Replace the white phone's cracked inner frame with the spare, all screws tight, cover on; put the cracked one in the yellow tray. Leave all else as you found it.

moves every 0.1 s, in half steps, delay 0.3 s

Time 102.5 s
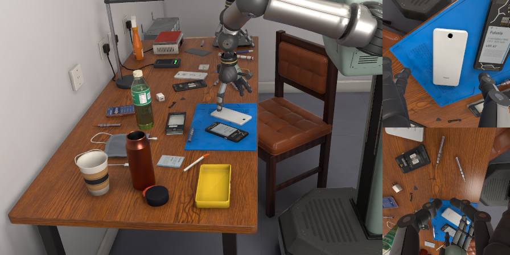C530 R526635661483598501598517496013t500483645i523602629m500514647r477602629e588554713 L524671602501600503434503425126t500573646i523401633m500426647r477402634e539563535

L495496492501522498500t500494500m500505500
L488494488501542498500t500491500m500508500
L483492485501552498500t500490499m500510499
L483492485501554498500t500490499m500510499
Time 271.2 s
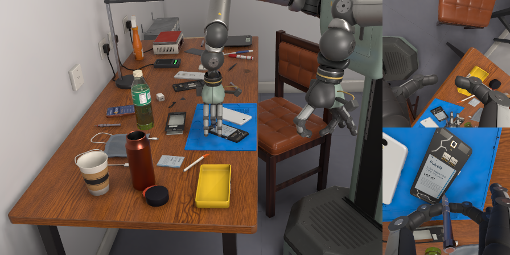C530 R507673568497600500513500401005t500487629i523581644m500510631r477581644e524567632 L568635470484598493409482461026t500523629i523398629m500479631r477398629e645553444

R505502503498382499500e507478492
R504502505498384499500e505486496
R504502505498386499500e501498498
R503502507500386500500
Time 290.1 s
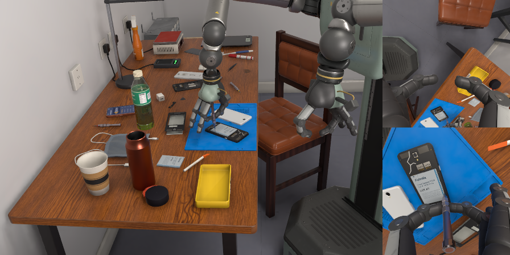C530 R506672569499600503409500458005t500487629i523581644m500510631r477581644e523574634 L568635470484598493409482461026t500523629i523398629m500479631r477398629e645553444

hold
hold
hold
hold
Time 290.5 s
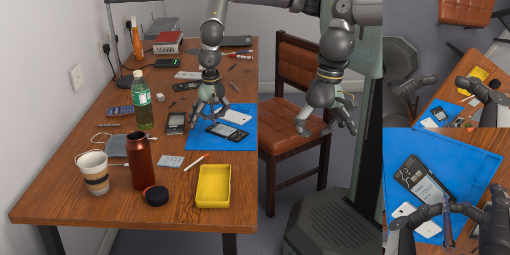C530 R506672569500600503403500478005t500487629i523581644m500510631r477581644e523574634 L568635470484598493409483461026t500523629i523398629m500479631r477398629e645553444

hold
hold
hold
hold
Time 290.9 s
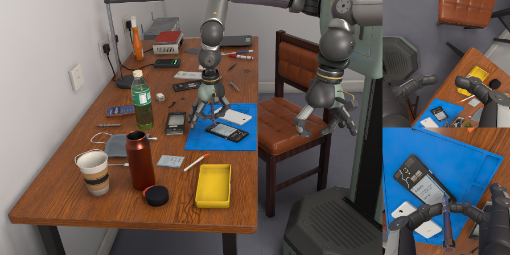C530 R506672569500600503403500477005t500487629i523581644m500510631r477581644e523574634 L568635470484598493409483461026t500523629i523398629m500479631r477398629e645553444

hold
hold
hold
hold
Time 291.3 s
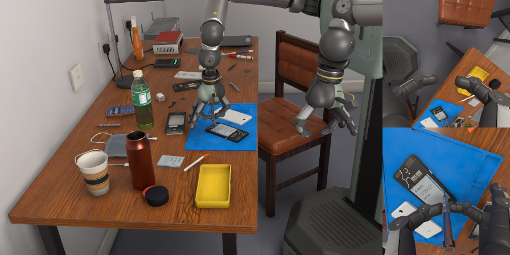C530 R506672569500600503403500477005t500487629i523581644m500510631r477581644e523574634 L568635470484598493409482461026t500523629i523398629m500479631r477398629e645553444

hold
hold
hold
hold
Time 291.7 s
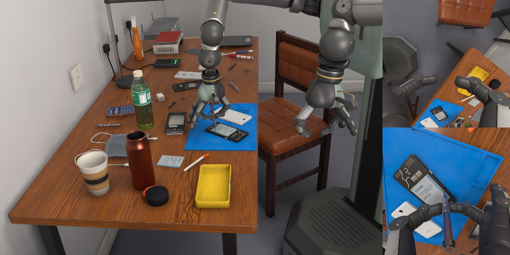C530 R506672569500600503403500477005t500487629i523581644m500510631r477581644e523574634 L568635470484598493409482461026t500523629i523398629m500479631r477398629e645553444

R506498494499494502500
R531492456499456502500
R558488411500414500500
R569496392500396500500e512482398
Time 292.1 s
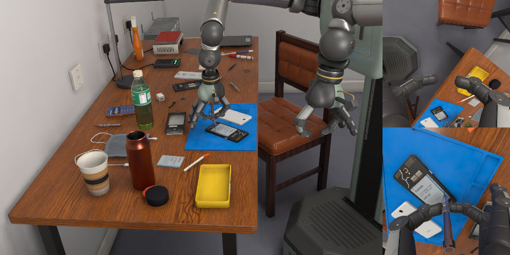C530 R506672569499600503403500477005t500487629i523581644m500510631r477581644e523574634 L568635470484598493409483461026t500523629i523398629m500479631r477398629e645553444

R567510395500394500500e517486401
R550514427500394500500e517490424
R529512459498402499500e513490454
R514506485498438499500
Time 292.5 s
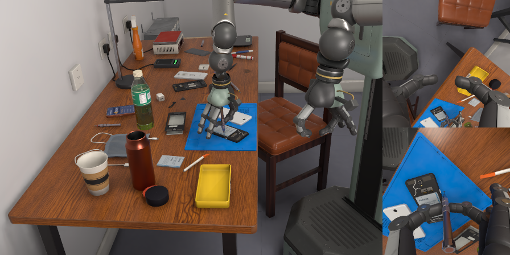C530 R517671550497600502435500424005t500487629i523581644m500510631r477581644e525571614 L568635470484598493409483461026t500523629i523398629m500479631r477398629e645553444

R505500499498478499500
R501498503500496500500
hold
hold
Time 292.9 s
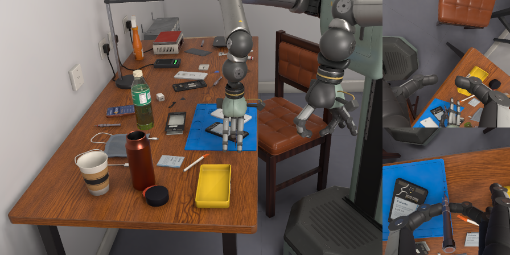C530 R523673542497600500486500401005t500487629i523581644m500510631r477581644e526569608 L568635470484598493409482461026t500523629i523398629m500479631r477398629e645553444

hold
hold
R498502503
R496506502
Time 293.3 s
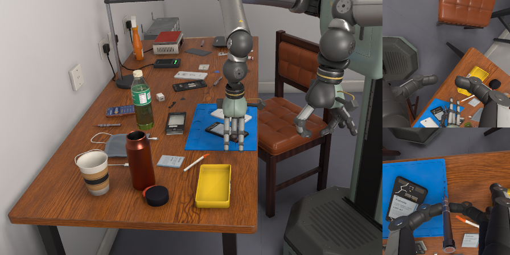C530 R523673541497600501487500401005t500487629i523581644m500510631r477581644e527569608 L568635470484598493409483461026t500523629i523398629m500479631r477398629e645553444

R495506501
R495504501
R493502503
R493500503
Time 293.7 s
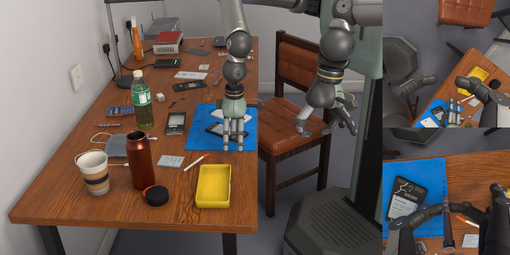C530 R522674542497600501486500401005t500487629i523581644m500510631r477581644e526570608 L568635470484598493409482461026t500523629i523398629m500479631r477398629e645553444

R493500503
R495500501
hold
R499498497
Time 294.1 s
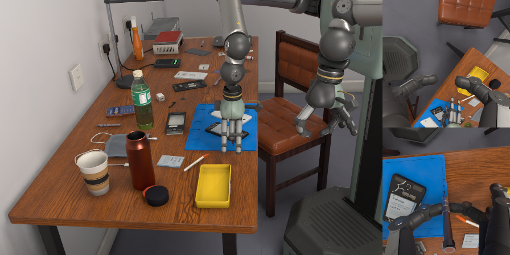C530 R520675542497600501486500401005t500487629i523581644m500510631r477581644e526570608 L568635470484598493409482461026t500523629i523398629m500479631r477398629e645553444

R499498497
R500498496
R499496495
hold
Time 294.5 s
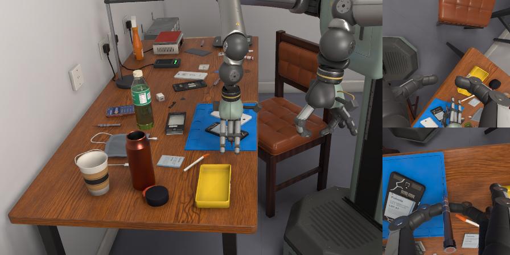C530 R520675541497600501486500401005t500487629i523581644m500510631r477581644e526571607 L568635470484598493409482461026t500523629i523398629m500479631r477398629e645553444

R499492497
R499488502
R497486512
R496486523
